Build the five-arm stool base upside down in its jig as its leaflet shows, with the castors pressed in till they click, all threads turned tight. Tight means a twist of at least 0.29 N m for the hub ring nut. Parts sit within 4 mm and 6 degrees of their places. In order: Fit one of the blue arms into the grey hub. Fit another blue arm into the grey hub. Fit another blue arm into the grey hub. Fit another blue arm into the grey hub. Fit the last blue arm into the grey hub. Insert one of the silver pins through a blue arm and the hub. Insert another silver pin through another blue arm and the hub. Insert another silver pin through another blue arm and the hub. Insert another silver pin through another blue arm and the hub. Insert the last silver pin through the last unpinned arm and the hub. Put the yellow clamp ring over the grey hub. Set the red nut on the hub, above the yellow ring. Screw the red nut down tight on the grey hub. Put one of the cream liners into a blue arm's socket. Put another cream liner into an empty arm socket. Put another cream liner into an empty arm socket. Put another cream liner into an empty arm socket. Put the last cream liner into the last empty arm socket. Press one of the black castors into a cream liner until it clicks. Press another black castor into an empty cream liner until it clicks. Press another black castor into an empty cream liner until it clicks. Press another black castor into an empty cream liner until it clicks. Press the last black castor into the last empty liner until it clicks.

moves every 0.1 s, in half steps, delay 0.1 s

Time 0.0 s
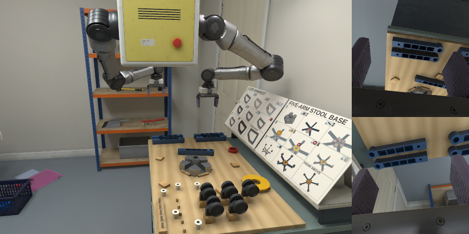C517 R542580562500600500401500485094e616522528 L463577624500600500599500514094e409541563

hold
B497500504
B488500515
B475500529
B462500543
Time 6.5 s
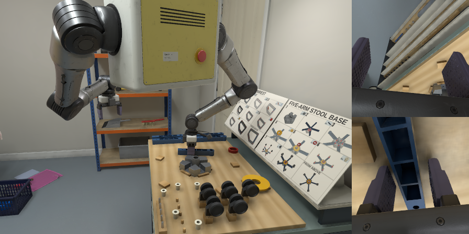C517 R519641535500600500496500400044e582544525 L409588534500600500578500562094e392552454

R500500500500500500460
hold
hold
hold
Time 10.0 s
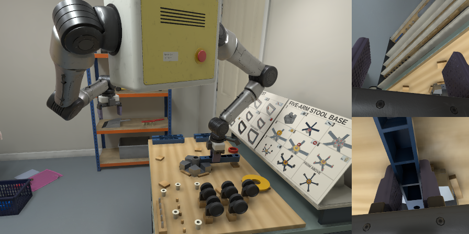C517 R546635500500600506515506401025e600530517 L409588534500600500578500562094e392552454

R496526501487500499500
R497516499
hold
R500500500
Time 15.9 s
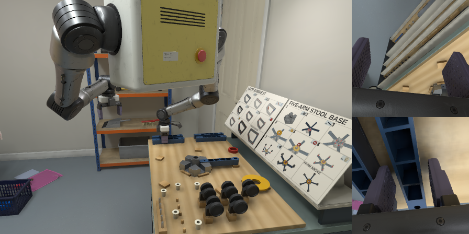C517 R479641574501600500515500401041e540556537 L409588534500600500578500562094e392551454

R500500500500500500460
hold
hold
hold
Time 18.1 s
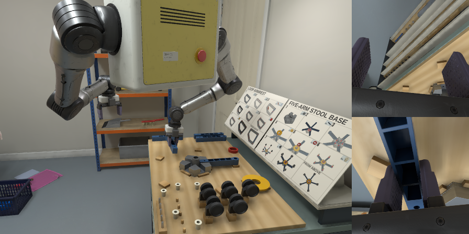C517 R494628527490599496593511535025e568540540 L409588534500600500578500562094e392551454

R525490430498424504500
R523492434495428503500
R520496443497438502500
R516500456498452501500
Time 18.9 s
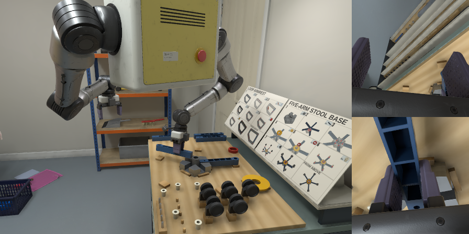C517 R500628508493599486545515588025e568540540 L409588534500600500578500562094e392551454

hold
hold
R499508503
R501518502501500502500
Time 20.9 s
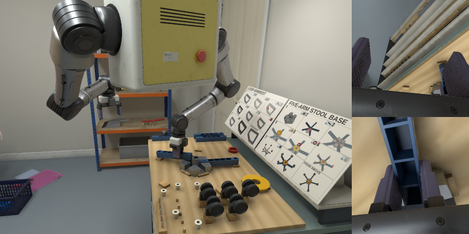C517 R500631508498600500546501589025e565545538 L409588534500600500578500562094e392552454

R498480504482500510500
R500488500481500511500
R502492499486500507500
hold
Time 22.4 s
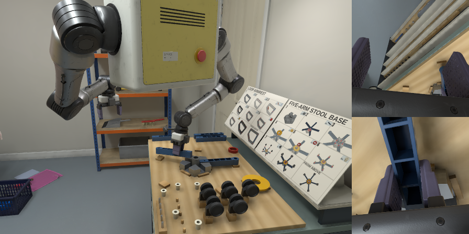C517 R500631508481598492545516588025e572541537 L409588534500600500578500562094e392551454

R500512500507502510500
R498514501514500495500
R503520498523500487500
R504526495520500491500
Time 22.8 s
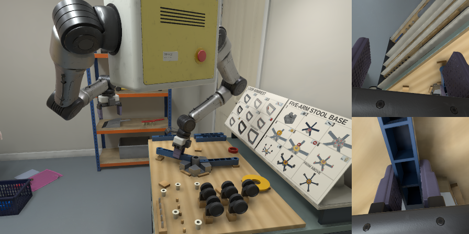C517 R500635508481598503546506589025e571545534 L409588534500600500578500562094e392551454

R503526498511500495500
R502518499
hold
R500500500501500502500
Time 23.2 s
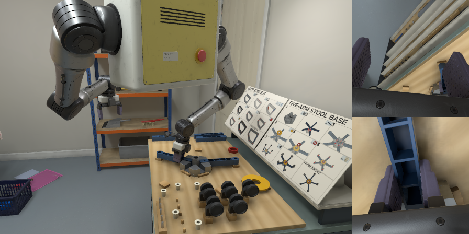C517 R500639507484598507546501589025e569548533 L409588534500600500578500562094e392551454

hold
hold
R500502500500500500518
hold
hold
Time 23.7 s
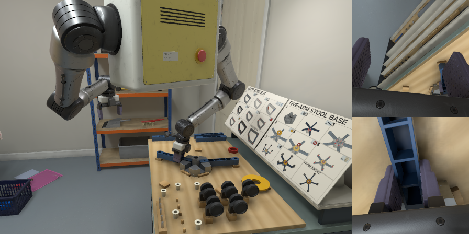C517 R500639507484598507546501589025e569548533 L409588534500600500578500562094e392551454

hold
hold
hold
R500498500
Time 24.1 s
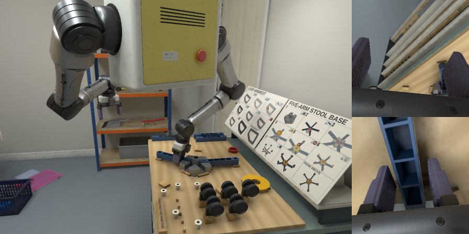C517 R500639507484598508546501589043e569548533 L409588534500600500578500562094e392551454

R500486500
R499470503500502500500
R496448519500516500500
R490436538499534498500
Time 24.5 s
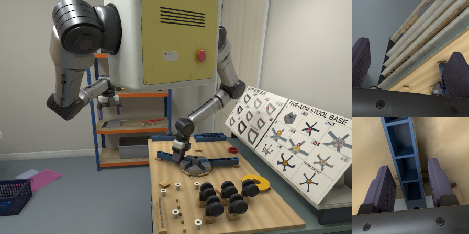C517 R500634508484598508548501588043e571545534 L409588534500600500578500562094e392551454

R483446560498552497500
R478466575497566495500
R477482581495572496500
R477492581496572498500
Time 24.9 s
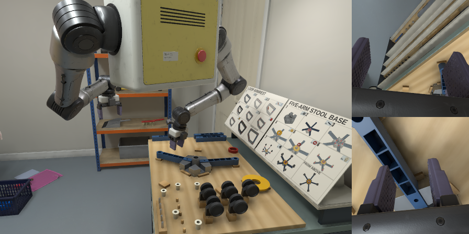C517 R497624522491599511579501561043e571541537 L409588534500600500578500562094e392551454

R477498581496572498500
R476500579496574498500
R476502579496574498500
R476506579496572501500
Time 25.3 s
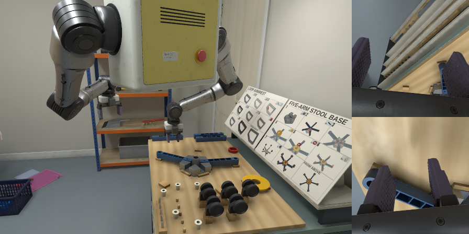C517 R492623539499599511600500509043e566544538 L409588534500600500578500562094e392551454

R476508579496572501500
R476508579496572501500
R473506578496572501500
R475506577497572502500
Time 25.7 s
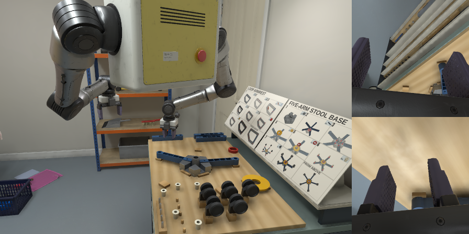C517 R486625556503600506590500456043e558548539 L409588534500600500578500562094e392551454

R476508579496572505500
R476510579496572505500
R473510578498572504500
R474512576499568503500
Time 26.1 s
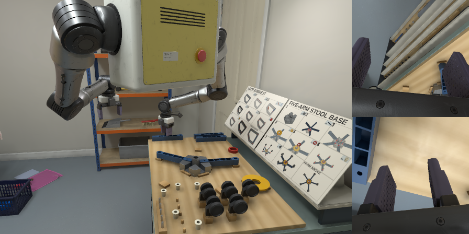C517 R481627574502600501553500415043e547551540 L409588534500600500578500562094e392551454

R481514564499558503500
R485514549499544503500
R491516526501524502500
R498518508
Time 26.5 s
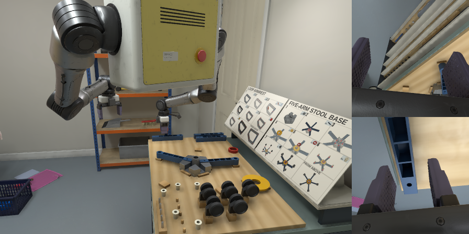C517 R477630586500600499516499401043e536553540 L409588534500600500578500562094e392551454

R500512500
hold
R500500500
hold
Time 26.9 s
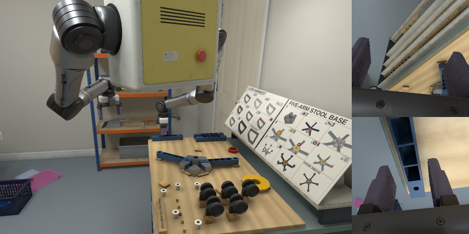C517 R477632587500600500515500401043e536554540 L409588534500600500578500562094e392551454

R500502500
R500510500
R500518500
R499528498
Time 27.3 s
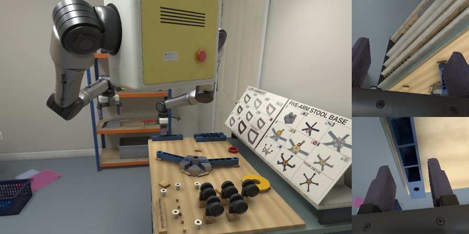C517 R477634587500600500515500401043e534554539 L409588534500600500578500562094e392551454

R499534498
R500530500
R500522500
R501512502
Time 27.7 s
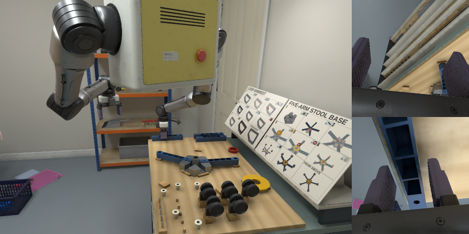C517 R477640586500600500515500401043e530556538 L409588534500600500578500562094e392551454

hold
hold
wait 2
R500500500500500500460
R500500500500500500460
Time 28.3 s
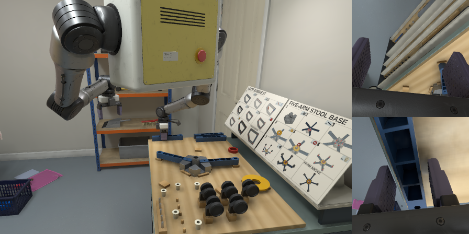C517 R477641587500600500515500401043e530556538 L409588534500600500578500562094e392551454

R500500500500500500460
hold
R499500498500500500464
hold
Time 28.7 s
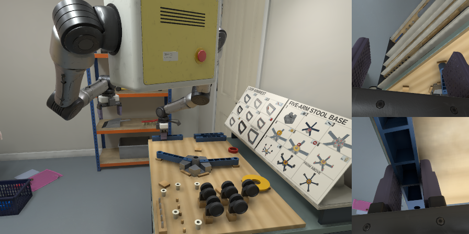C517 R477641587500600500515500401026e530556538 L409588534500600500578500562094e392551454

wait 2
R500496500
R503488498500498500500
R512480489503492501500
R530476465503480501500e572490502
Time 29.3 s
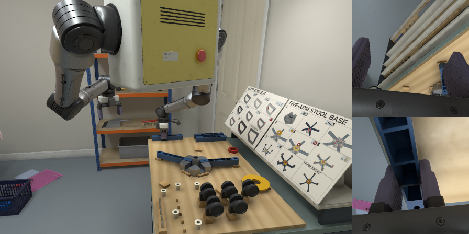C517 R477639586500600500516500401025e534556538 L408588534500600500578500562094e392551454

R547476441503468501500
R557478427504460502500
R561480422504458502500
R560482421504456502500
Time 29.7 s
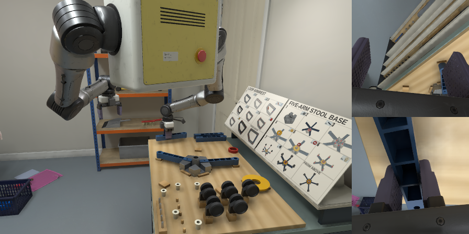C517 R487634573498600504540504408025e556552536 L409588534500600500578500562094e392551454

R562484420504456502500
R562484420504456502500
R562486420502456503500
R562486420502456503500
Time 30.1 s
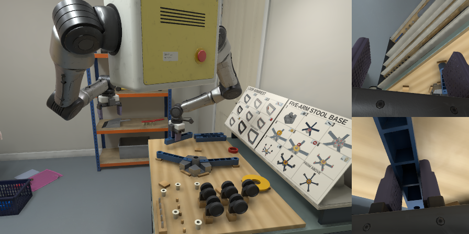C517 R501631555495600506568508427025e574544533 L409588534500600500578500562094e392551454

R562486420503456505500
R560486421503456505500
R562488420502456503500
R560488421501456504500
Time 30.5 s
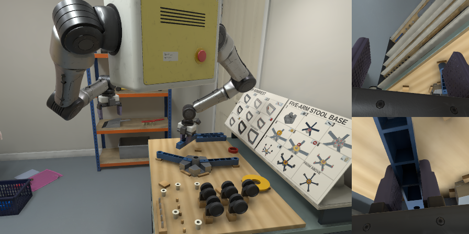C517 R514628538490599506588512453025e586533531 L409588534500600500578500562094e392551454

R558490425501458504500
R549496437501466504500
R535502452501474504500
R516510474501486502500
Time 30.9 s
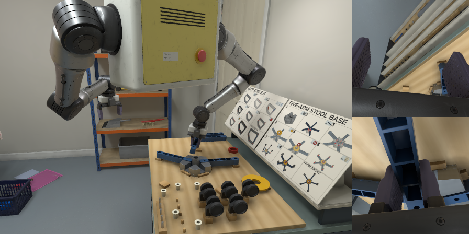C517 R525626523485599503597515480025e593526529 L409588534500600500578500562094e392551454

R506516494
R500512500
hold
hold
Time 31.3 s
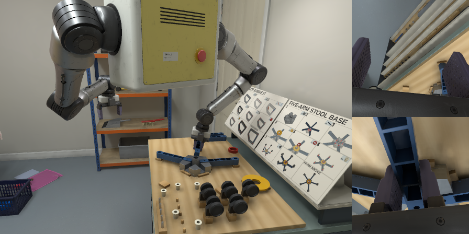C517 R527629521485599503597516484025e593527528 L409588534500600500578500562094e392551454

hold
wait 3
R499498503
hold
hold
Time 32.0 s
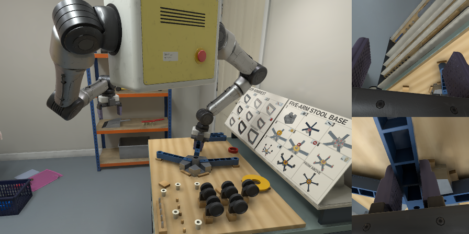C517 R527629521485599503597516484025e593527528 L409588534500600500578500562094e392551454

hold
R501510497
R501518497
R502516496
R502510499501500497500
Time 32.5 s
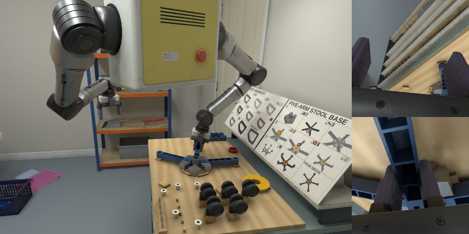C517 R527631521484599503597516484025e592529527 L409588534500600500578500562094e392551454

R500514500500500486500
R496520498498500475500
R497526495495500479500
R498526497497500488500
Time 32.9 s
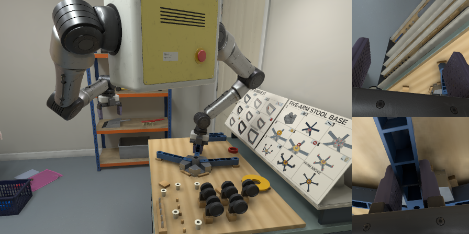C517 R526635520496600501599504484025e588535527 L409588534500600500578500562094e392551454

R500516500
hold
R500500500
hold
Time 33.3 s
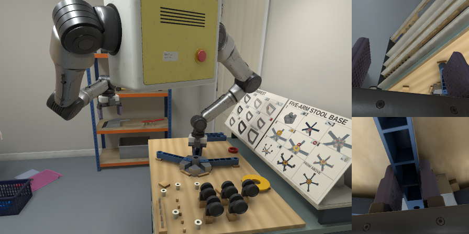C517 R526638520500600500599500484025e587537527 L409588534500600500578500562094e392551454

R500500500500500500519
hold
hold
hold
hold
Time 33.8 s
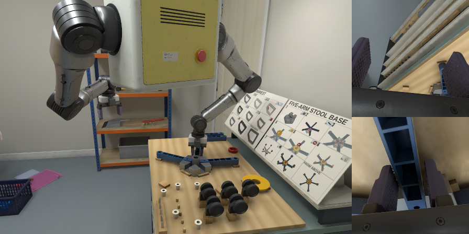C517 R526638520500600500599500484044e587537527 L409588534500600500578500562094e392551454

hold
R500498500 L500498500
R500488500 L498488497
R496474498 L495472489
R477456491500492500500 L487450477
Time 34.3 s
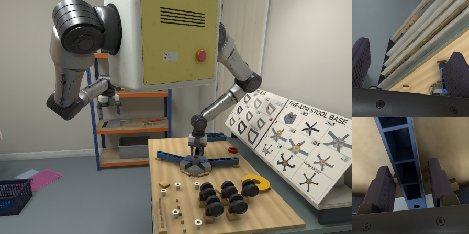C517 R526636520500600500599500484044e588536528 L408586533500600500578500562094e391551454

R453446481500486500500 L479432466e446474481
R432446471500480500500 L472420456e421450479
R420448467500476500500 L469414451e414436476
R417450467500474500500 L472414449e415426475
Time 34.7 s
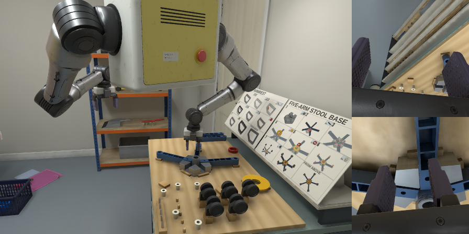C517 R515625515500600500600500496044e583539530 L404571525500600500578500562094e377542449

R416452465500474500500 L474416450e419418473
R415454463500474500500 L472416449e424410470
R416456465500472500500 L471414447e429404466
R416456465500472500500 L471414450e435398464
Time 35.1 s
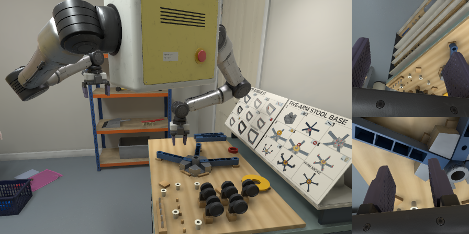C517 R497614507500600500599500516044e571548531 L398552514500600500578500562094e360523443

R416456465500474500500 L471416450e441392460
R419460466499476498500 L471420450e452390458
R425468468499476498500 L475428452e461400454
R445482477500482500500 L481448465e476432465
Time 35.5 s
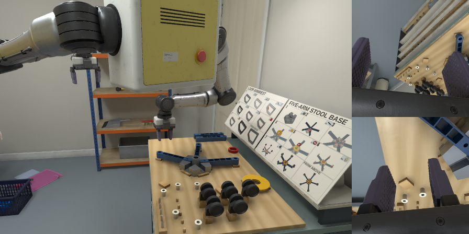C517 R479605500500600500594500535044e552557532 L392535503500600500578500562094e349501433

R467494486500490500500 L490470478
R487500495500496500500 L498488489
hold
hold
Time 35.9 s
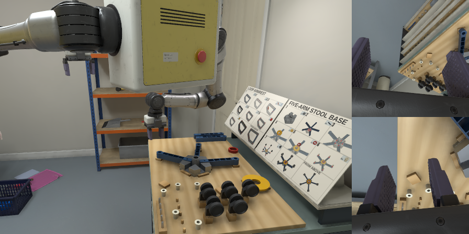C517 R472604497500600500591500541044e546560532 L390529499500600500578500562094e348497430

hold
hold
hold
L498500501
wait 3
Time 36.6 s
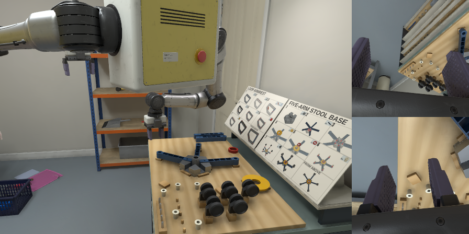C517 R472604497500600500591500541044e546560532 L389529499500600500578500562094e348497430

B501500499
B501500496
B502499491
B503498486
B503498481
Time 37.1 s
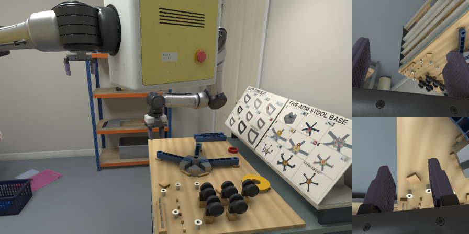C517 R474604499500600500592500539044e549560531 L391529503500600500580500560094e348497435

B504498477
B506497473
B507497468
B508496464
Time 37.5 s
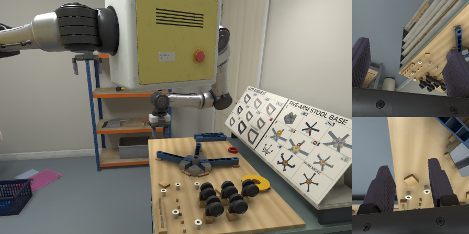C517 R479604502500600500595500531044e556560529 L397529513500600500584500554094e348497449

B510495460
R503500501 B512495456
B514495451
B516495447
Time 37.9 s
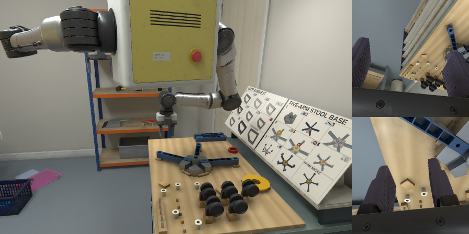C517 R488604508500600500598500518044e568560524 L408529530500600500591500542094e351497473

B518495444
B520495440
B523495437
B526496434
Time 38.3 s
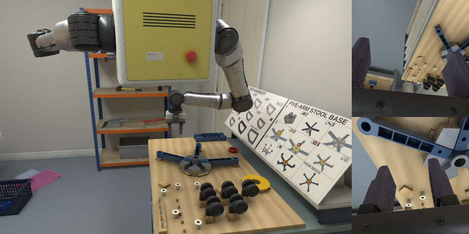C517 R500604515500600500600500500044e581560517 L425529551500600500597500525094e358497505

B529498431
B531499428
L500500500 B533500426
B536502424
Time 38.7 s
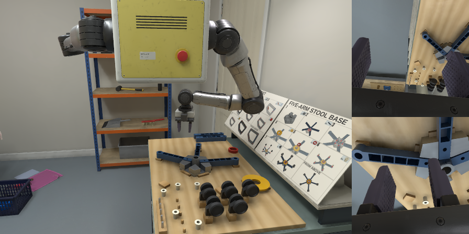C517 R512604524500600500598500479044e592560508 L447529575500600500600500503094e372497545

B538504421
B540507419
B541510418
B543513416
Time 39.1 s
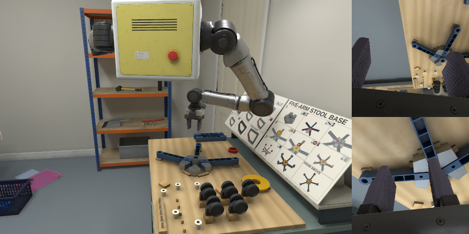C517 R524604532500600500590500456044e598560497 L473529598500600500598500479094e394497586

B543516415
B543520414
B542523414
B541525413
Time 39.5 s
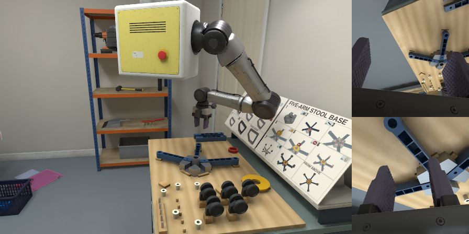C517 R534604539500600500575500434044e596560486 L502529616500600500589500454094e422497625

B539528413
B536531414
B534532414
B532533414
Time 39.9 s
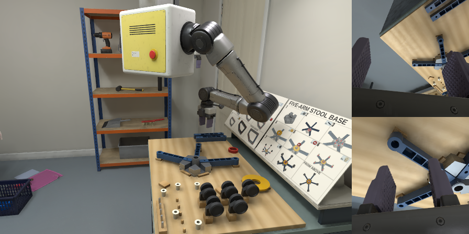C517 R540604544500600500555500417044e586560476 L529529626500600500574500433094e454497656

B529535415
B525536417
B522536418
B519536419
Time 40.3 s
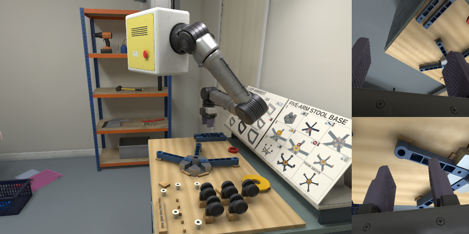C517 R542604545500600500532500405044e570560468 L552529627500600500555500416094e487497676

B516535421
B513533423
B510531426
B507529429
